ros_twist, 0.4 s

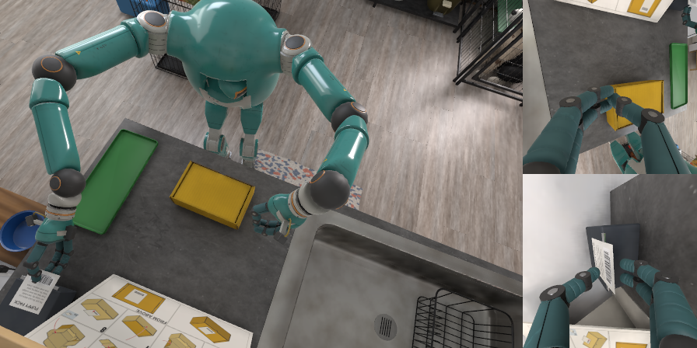R 833 -323 79, 89 -13 -44, -43 8 -90, 28, tips 0 -23 145, 12 22 146, -12 22 147. L 655 189 178, 15 -47 -87, -35 -85 40, 0, tips 0 5 144, 12 -3 146, -12 -3 146. Base. Camera 804 162 829, -40 2 -92, -13 99 8

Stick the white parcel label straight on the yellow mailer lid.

right_twist: {linear: {x: 0.017, y: -0.004, z: -0.004}, angular: {x: 0.00, y: 0.00, z: 0.00}}
right_gripper: {position: 0.028}
right_thumb: {thumb_x: 0.000, thumb_y: 0.000, thumb_z: 0.000}
right_index: {index_x: 0.000, index_y: 0.000, index_z: 0.000}
right_middle: {middle_x: 0.000, middle_y: 0.000, middle_z: 0.000}
left_twist: {linear: {x: 0.000, y: 0.000, z: 0.000}, angular: {x: 0.00, y: 0.00, z: 0.00}}
left_gripper: {position: 0.000}
left_thumb: {thumb_x: 0.000, thumb_y: 0.000, thumb_z: 0.000}
left_index: {index_x: 0.000, index_y: 0.000, index_z: 0.000}
left_middle: {middle_x: 0.000, middle_y: 0.000, middle_z: 0.000}
cmd_vel: {linear: {x: 0.000, y: 0.000}, angular: {z: 0.000}}
